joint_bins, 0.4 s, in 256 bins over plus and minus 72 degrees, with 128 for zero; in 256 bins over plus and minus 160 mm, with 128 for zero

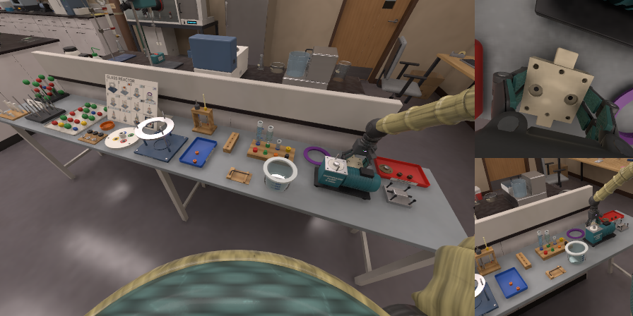R joints 125 43 4 84 -42 -43 17, 747 -615 15, 0 0 -100, 33 94 0, 90. Torso joints 623. Base. Head 0 46. Camera 131 -1 693, 70 0 -72, 0 -100 0

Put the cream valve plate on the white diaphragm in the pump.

133 128 127 130 127 125 129 180 129 128 128 128 128 128
